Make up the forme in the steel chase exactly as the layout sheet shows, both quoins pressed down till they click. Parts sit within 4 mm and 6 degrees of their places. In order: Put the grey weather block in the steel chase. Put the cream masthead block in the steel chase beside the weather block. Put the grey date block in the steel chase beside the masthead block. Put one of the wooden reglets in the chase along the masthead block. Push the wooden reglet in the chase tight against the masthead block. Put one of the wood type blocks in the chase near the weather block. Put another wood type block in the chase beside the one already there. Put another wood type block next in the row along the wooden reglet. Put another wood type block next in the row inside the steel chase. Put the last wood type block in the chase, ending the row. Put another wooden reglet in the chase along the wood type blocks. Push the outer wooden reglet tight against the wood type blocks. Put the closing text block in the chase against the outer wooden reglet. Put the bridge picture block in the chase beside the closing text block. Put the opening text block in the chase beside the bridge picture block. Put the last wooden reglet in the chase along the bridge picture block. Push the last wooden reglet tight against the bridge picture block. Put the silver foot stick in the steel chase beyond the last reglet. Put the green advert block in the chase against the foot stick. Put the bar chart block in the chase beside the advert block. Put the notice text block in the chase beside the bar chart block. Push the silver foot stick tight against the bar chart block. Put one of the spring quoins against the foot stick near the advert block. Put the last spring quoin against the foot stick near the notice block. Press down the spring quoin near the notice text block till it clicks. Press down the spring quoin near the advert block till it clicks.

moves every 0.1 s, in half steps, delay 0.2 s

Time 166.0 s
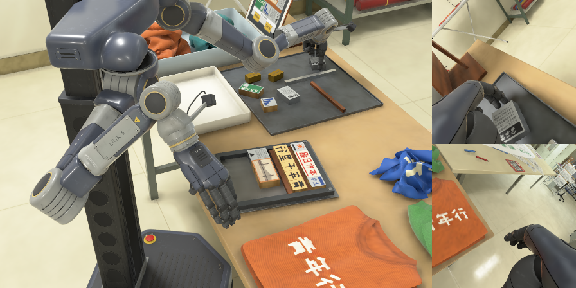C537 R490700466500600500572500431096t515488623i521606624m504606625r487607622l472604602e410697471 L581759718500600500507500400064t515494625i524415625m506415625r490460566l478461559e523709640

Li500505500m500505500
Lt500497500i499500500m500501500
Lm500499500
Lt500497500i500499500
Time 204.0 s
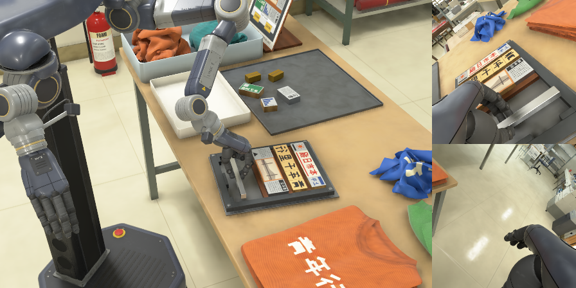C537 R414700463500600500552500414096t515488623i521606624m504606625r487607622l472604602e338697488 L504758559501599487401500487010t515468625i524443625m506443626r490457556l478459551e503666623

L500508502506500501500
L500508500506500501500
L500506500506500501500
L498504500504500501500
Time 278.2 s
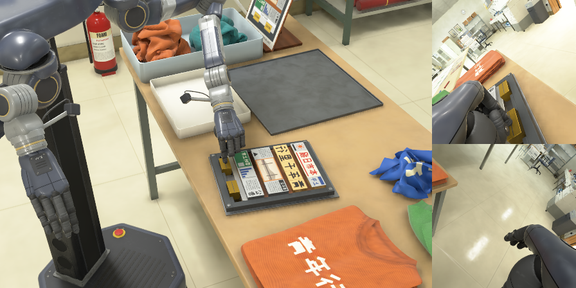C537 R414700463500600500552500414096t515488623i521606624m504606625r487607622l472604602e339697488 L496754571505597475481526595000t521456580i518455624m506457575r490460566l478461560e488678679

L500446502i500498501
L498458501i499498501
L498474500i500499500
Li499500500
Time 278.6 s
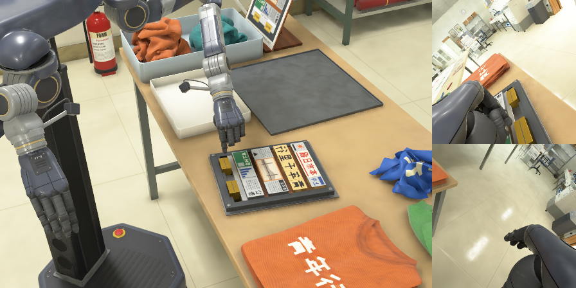C537 R414700463500600500552500414096t515488623i521606624m504606625r487607622l472604602e338697488 L496744571505597475481526595000t521456580i518452624m506457575r490460566l478461560e489668680

Li500499500
hold
hold
hold
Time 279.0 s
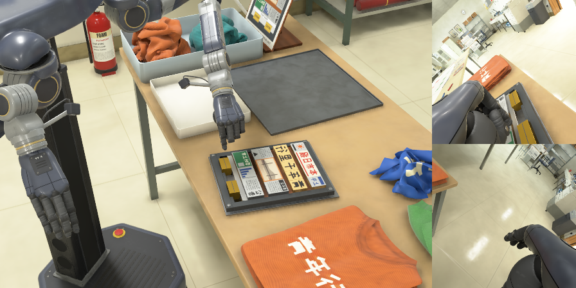C537 R414700463500600500552500414096t515488623i521606624m504606625r487607622l472604602e338697488 L496742571505597475481526595000t521456580i518454624m506457575r490460566l478461560e489666679

Li500498501
Le497508503
Le494520509
Le488534514
Le487538513
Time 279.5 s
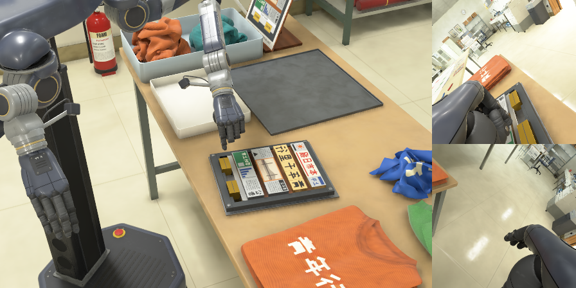C537 R414700463500600500552500414096t515488623i521606624m504606625r487607622l472604602e338697488 L496743571505597475481526595000t521456580i518453624m506457575r490460566l478461560e488668680

L498490501502500500500e495512505
L496476499508500502500e508480494
L495456497516500504500
L493438494521500505500e522430466
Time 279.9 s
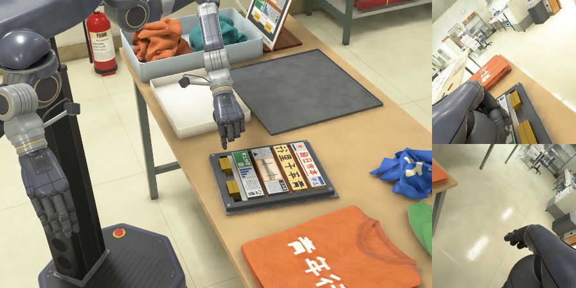C537 R414700463500600500552500414096t515488623i521606624m504606625r487607622l472604602e338697488 L496740571504597477480523595000t521456580i518452625m506457575r490460566l478461560e487671682

L491430494524500504500
L491430494524500504500e515436464
L493446496518500504500e510468476
L494466499512500503500e507492487
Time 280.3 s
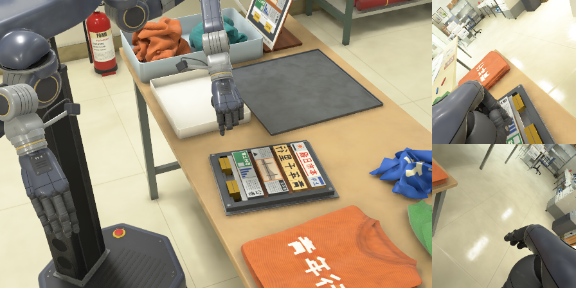C537 R414700463500600500552500414096t515488623i521606624m504606625r487607622l472604602e338697488 L494726570501600495480506598000t521456580i518452625m506457575r490460566l478461560e491655674

L498484500
hold
L500498502
hold
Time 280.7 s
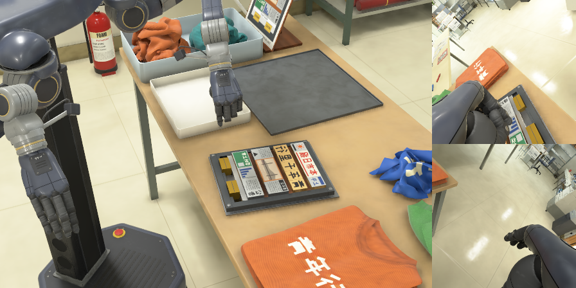C537 R414700463500600500552500414096t515488623i521606624m504606625r487607622l472604602e339697488 L494721570500600500480500598000t521456580i518452625m506457575r490460566l478461560e492654673

hold
Lt500500506i499492502m500500503
Lt498507527i499475504m499497519r500502511l501501504
Lt496530542i501459503m498475542r498491538l501501523
Lt495548536i502454499m498451545r497462553l497478545
Lt496549516i504466497m499442529r496435542l493444540
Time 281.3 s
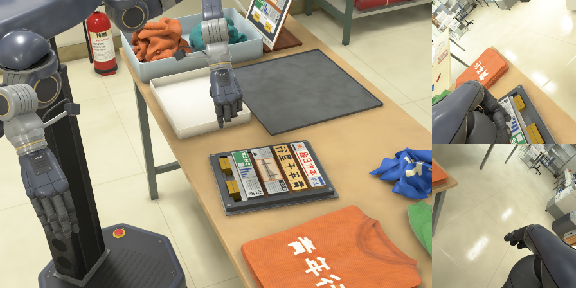C537 R414700463500600500552500414096t515488623i521606624m504606625r487607622l472604602e338697488 L494721570500600500480500598005t519463607i517433629m505453596r490462581l479464567e492654673

Lt498529502i503476495m500466509r498443518l493440520
Lt499514497m500481500r501473502l497456498
Lt500505499r501489498l500481493
Ll501492496
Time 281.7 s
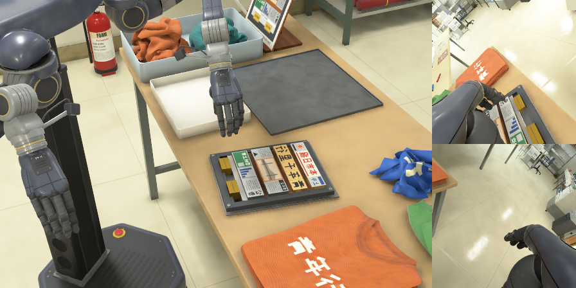C537 R414700463500600500552500414096t515488623i521606624m504606625r487607622l472604602e338697488 L494721570500600500480500598096t515511624i521399626m504399625r487398623l471404606e492654673

hold
hold
hold
hold
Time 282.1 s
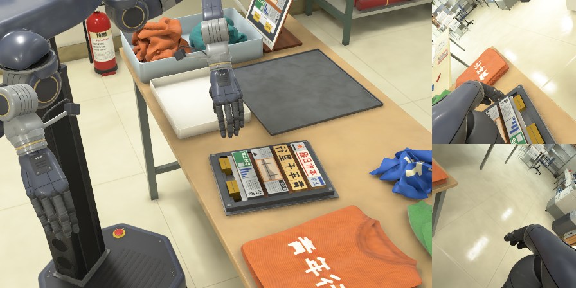C537 R414700463500600500552500414096t515488623i521606624m504606625r487607622l472604602e338697488 L494721570500600500480500598096t516512623i521397625m504394625r487393622l472395602e492654673

hold
hold
hold
hold
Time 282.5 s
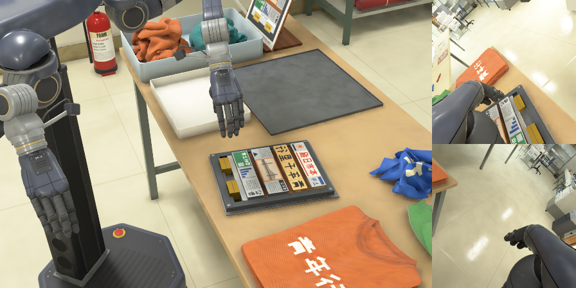C537 R414700463500600500552500414096t515488623i521606624m504606625r487607622l472604602e338697488 L494721570500600500480500598096t516512623i521397625m504394625r487393622l472396602e492654673

hold
hold
hold
hold
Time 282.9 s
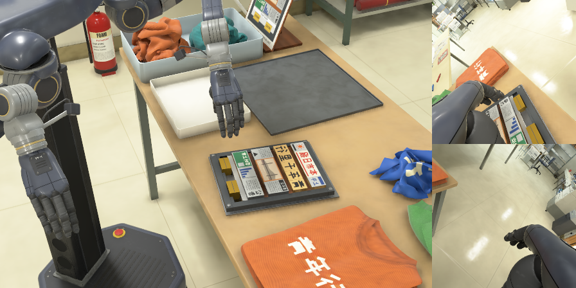C537 R414700463500600500552500414096t515488623i521606624m504606625r487607622l472604602e338697488 L494721570500600500480500598096t516512623i521397625m504394625r487393622l472396602e492654673

done
